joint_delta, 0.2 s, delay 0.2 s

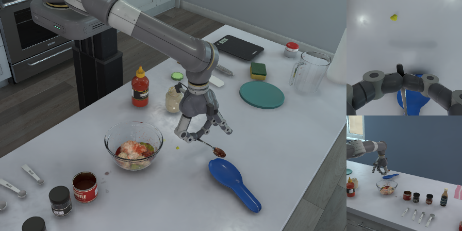R joints -58 78 61 49 -87 85 -84, 187 762 94, -1 11 -99, -95 32 4, 0, tips 0 -13 158, 30 100 173, 0 6 160, -30 105 172. Torso joints 909. Camera 907 1152 831, -64 -44 -63, -60 79 7

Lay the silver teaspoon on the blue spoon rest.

R475535496485489424570501t500503498i500499501m500496498r500506496
